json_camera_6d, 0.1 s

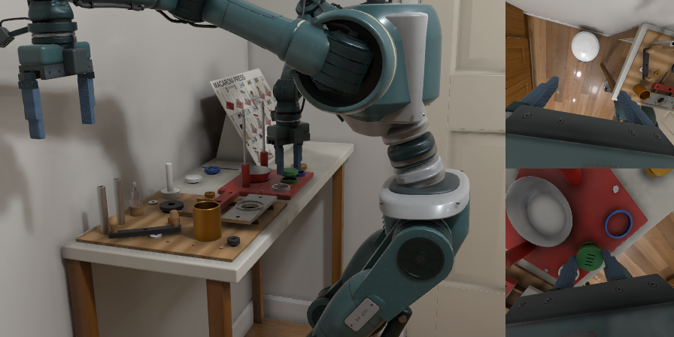R 97 0 1545, 3 97 26, 82 -17 54, 46. L -292 -70 892, 3 97 26, 36 -25 90, 110. Base. Camera 455, -3 -97 -26
{"right": {"position": [0.097, 0.000, 1.545], "rotation": [-0.568, -0.196, 0.799, 0.823, -0.171, 0.542], "gripper": 0.046}, "left": {"position": [-0.292, -0.070, 0.892], "rotation": [-0.933, -0.066, 0.353, 0.358, -0.252, 0.899], "gripper": 0.110}, "base": [0.000, 0.000, 0.000]}

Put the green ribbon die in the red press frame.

{"right": {"position": [0.097, 0.004, 1.547], "rotation": [-0.568, -0.196, 0.799, 0.822, -0.172, 0.542], "gripper": 0.036}, "left": {"position": [-0.292, -0.070, 0.892], "rotation": [-0.933, -0.066, 0.353, 0.358, -0.252, 0.899], "gripper": 0.110}, "base": [0.000, 0.000, 0.000]}
